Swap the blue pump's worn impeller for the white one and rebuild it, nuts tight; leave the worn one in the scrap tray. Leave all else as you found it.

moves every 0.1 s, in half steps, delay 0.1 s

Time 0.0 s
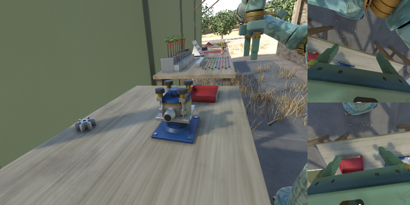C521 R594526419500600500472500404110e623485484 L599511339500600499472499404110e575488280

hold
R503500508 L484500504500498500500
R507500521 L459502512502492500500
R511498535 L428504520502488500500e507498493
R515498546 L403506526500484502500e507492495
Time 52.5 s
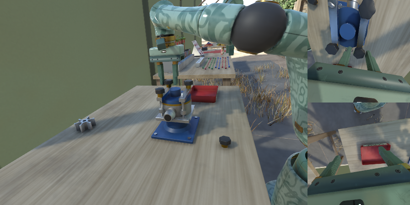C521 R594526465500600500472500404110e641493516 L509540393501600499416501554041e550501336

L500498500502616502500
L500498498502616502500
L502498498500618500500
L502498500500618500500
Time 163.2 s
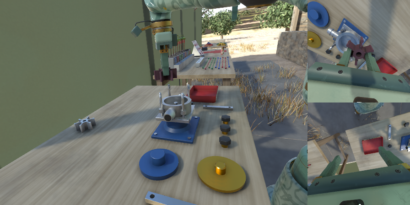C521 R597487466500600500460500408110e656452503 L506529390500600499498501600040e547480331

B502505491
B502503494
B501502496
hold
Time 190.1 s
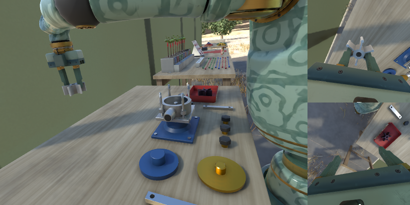C521 R617487463500600500410500456110e686452453 L420533395500600500600500496041e466480340

L502478500
L500492500
hold
hold
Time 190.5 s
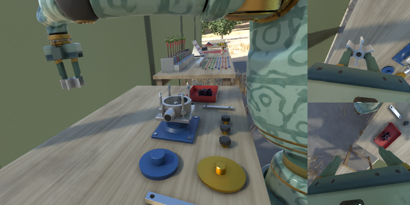C521 R617487463500600500410500456110e686452453 L420529395500600499600500496041e466477341

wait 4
B499497505
B497491515
B494484527
B491477538
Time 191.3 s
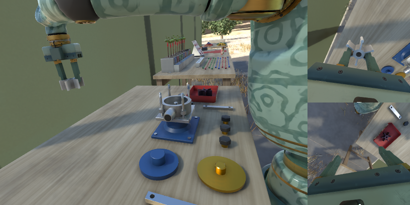C521 R616487463500600500411500454110e686452455 L420529392500600499600500498041e468477338

B489471549
B487466558
B486461565
B486457571
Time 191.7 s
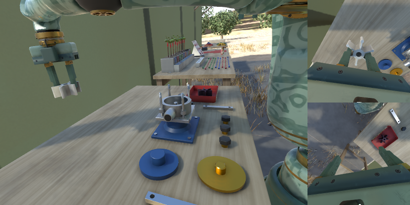C521 R612487465500600500420500440110e681452471 L431529362500600499599500515041e490477314

B485456574
B485455575
B485455575
B486457572
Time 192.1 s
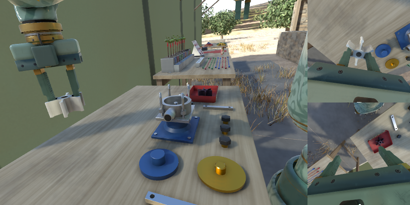C521 R606487467500600500434500425110e674452484 L450529330500600499594500534041e513477297

B486460566
B487464560
B489470552
B491476542
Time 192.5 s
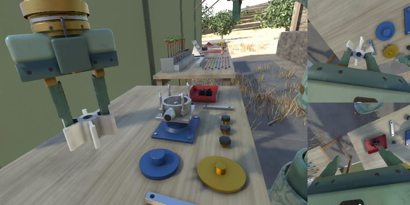C521 R600487468500600500450500413110e663452498 L475529301500600500585500553040e544477282

B493482530
B496489518
hold
hold
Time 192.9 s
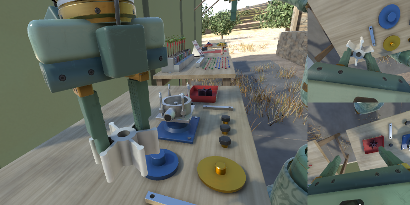C521 R597487468500600500459500409110e656452504 L489529289500600500579500561040e560477277

hold
hold
hold
hold
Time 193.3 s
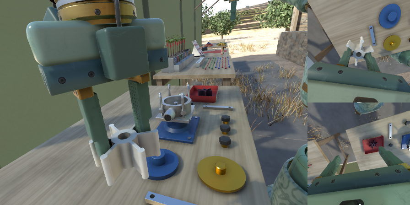C521 R596487467500600500459500409110e656452504 L489529289501600500579500561040e560477277

hold
hold
hold
hold
hold
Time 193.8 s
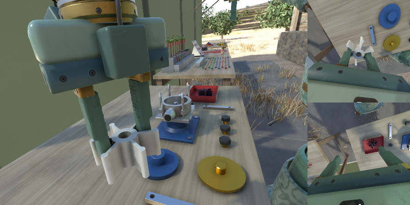C521 R596487467500600500459500409110e656452504 L489529289501600499579500561040e560477277

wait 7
L508498527500508500500
L516500556498518500500
L524500585498528500500
L530498607500534500500
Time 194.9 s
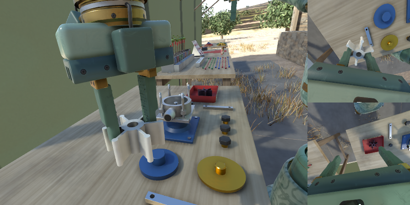C521 R596487467500600500459500409110e656452504 L491529297500600498585501553040e560477277

L533500616502538500500
L533500618502538500500
L534500620502538500500
L534500620500538498500
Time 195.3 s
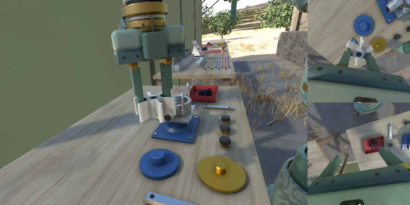C521 R596487467500600500459500409110e656452504 L498529323499600499596501527040e557477281

L533500618500538498500
L533500618502540500500
L533500616502540500500
L535502618500542500500
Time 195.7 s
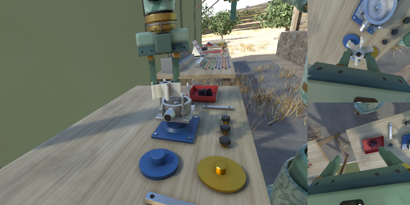C521 R596487468500600500459500409110e656452504 L505530350500600499600500497040e551476293

L533504614500544500500
L530506607502542500500
L524510579502528500500
L515512550502514500500
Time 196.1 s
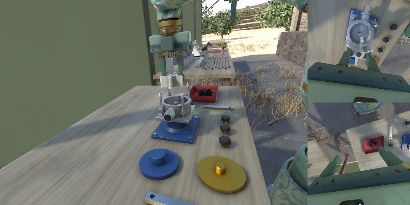C521 R596487468500600500459500409110e656452504 L512531374500600498594500466040e546476310

L507506523
hold
hold
hold
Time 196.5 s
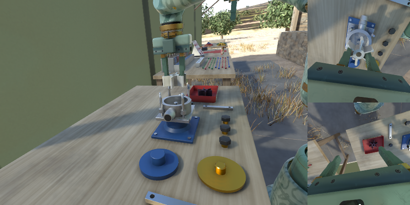C521 R596487468500600500459500409110e656452504 L513533379500600499593500463040e545477315

hold
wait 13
L502502500
L502518500
L500534500
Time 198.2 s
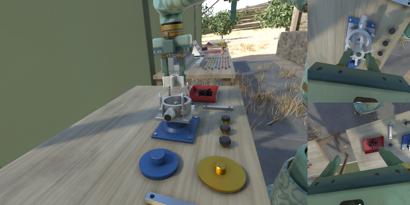C521 R596487468500600500459500409110e656452504 L513533379500600499593500463040e545477315

L500544500
L502548500
L502538500
L502524500
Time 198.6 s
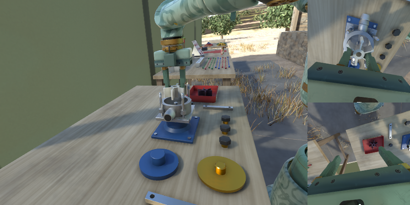C521 R596487468500600500459500409110e656452504 L513544379500600499593499463040e545482315

L500516500
L500514500
L500508500
hold
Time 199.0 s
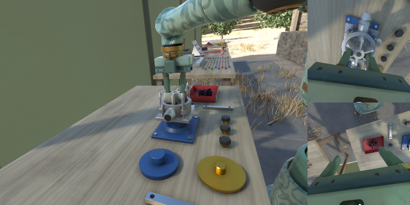C521 R596487468500600500459500409110e656452504 L513547379500600499593500463040e545484315

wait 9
L502500498
L502502498
L500506500
L500510500
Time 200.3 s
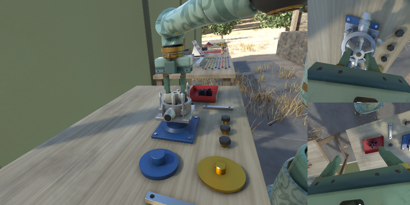C521 R596487468500600500459500409110e656452504 L513548378500600499593500463040e545485315

L502512500
L502512500
L502516498
L502518498
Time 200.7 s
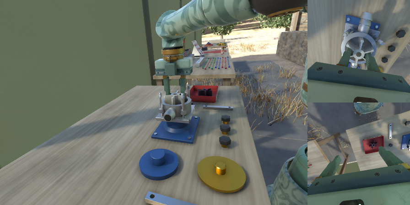C521 R597487467499600500459500409110e656452504 L513549379500600499593500463040e545486315

L502522498
L502524498
L502526498
L502528498
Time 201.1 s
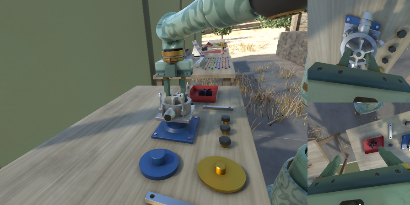C521 R597487467499600500459500409110e656452504 L513550379499600500593501463040e545487315

L502528498
L502528498
L502530498
L502530498
